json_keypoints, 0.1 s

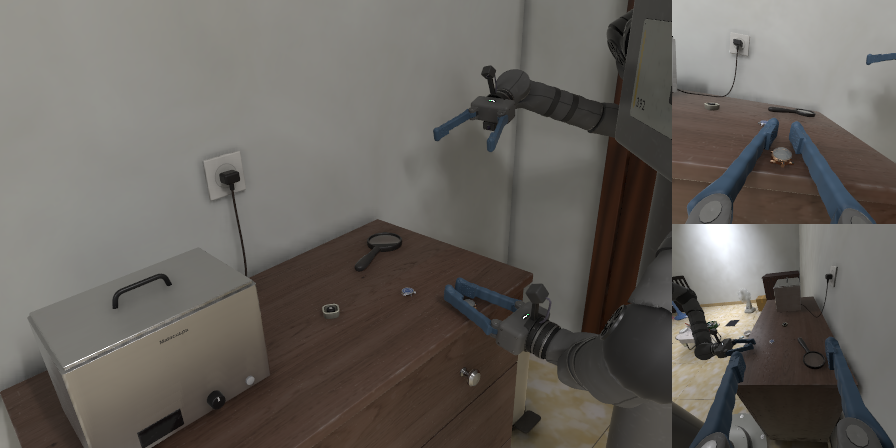R 373 -306 228, 56 78 -28, 82 -57 6, 124. L 411 32 25, 75 -65 12, -65 -76 0, 18. Camera 484 880 553, 16 -90 -41, -99 -14 -8
{"right": {"points": [305.1, -398.8, 262.2, 313.5, -264.4, 224.0, 431.5, -346.7, 232.3]}, "left": {"points": [320.2, 109.6, 10.6, 398.2, 17.6, 25.1, 422.9, 46.4, 25.1]}}

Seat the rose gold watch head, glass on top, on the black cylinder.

{"left": {"points": [318.9, 109.8, 22.7, 397.6, 17.9, 33.2, 422.3, 46.9, 33.0]}}
